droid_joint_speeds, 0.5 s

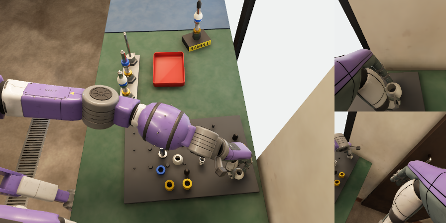R joints 135 30 -65 118 -96 111 -97, 418 -47 381, 0 0 -100, 100 0 0, 96, tips 15 -12 123, 21 106 124, 4 106 125, -13 107 122. L joints 95 17 -65 34 42 -48 65, 769 209 37, 20 -28 -94, -82 -57 0, 18, tips 15 -22 124, 15 -68 126, 6 -44 68, -10 -41 61. Torso joints 437. Base. Camera 609 -47 806, -11 50 -86, 99 16 -4

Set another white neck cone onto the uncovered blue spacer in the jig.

[0.00, 0.01, 0.00, 0.00, 0.00, 0.00, 0.00, 0.00, 0.000, 0.000, 0.000, 0.000, 0.000, 0.000, 0.000, 0.000, 0.000, 0.000, 0.000, 0.000, -0.07, 0.69, -0.02, 1.35, -0.22, -0.78, 0.83, 0.96, 0.001, -0.003, 0.000, 0.000, 0.000, 0.000, 0.000, 0.000, 0.000, 0.000, 0.000, 0.000, 0.000, 0.000, 0.000, 0.000]
